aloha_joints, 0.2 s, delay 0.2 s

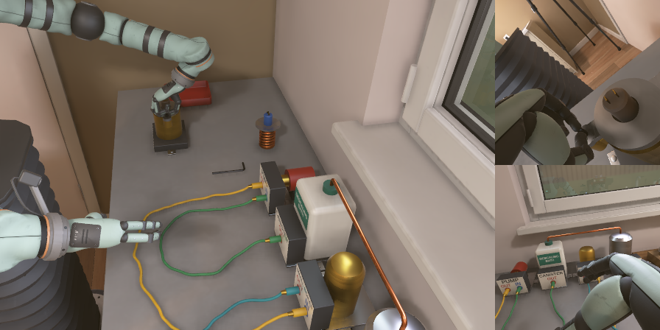R joints -14 39 1 138 50 -59 87, 382 -241 245, 36 70 -61, 89 -45 2, 81, tips 13 -10 103, 18 89 104, 3 90 105. L joints 57 39 -56 52 141 -138 -95, 461 283 115, 0 0 -100, 98 19 0, 0, tips 15 -31 90, 15 -48 91, 6 -37 60. Torso joints 310. Base. Camera 473 -740 751, 16 76 -63, 98 -20 1
[0.999, 0.675, -0.984, 0.916, 2.458, -2.402, -1.651, 0.00, 0.015, -0.031, 0.090, 0.015, -0.048, 0.091, 0.006, -0.037, 0.060, -0.237, 0.677, 0.017, 2.407, 0.870, -1.029, 1.527, 1.00, 0.013, -0.010, 0.103, 0.018, 0.089, 0.104, 0.003, 0.090, 0.105, 0.310, 0.000, 0.000, 0.000]

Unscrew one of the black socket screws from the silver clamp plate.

[1.000, 0.673, -0.983, 0.911, 2.457, -2.403, -1.653, 0.00, 0.017, -0.043, 0.083, 0.018, -0.034, 0.082, 0.006, -0.037, 0.056, -0.235, 0.677, 0.016, 2.406, 0.869, -1.030, 1.528, 1.00, 0.013, -0.010, 0.103, 0.018, 0.089, 0.104, 0.003, 0.090, 0.105, 0.310, 0.000, 0.000, 0.000]
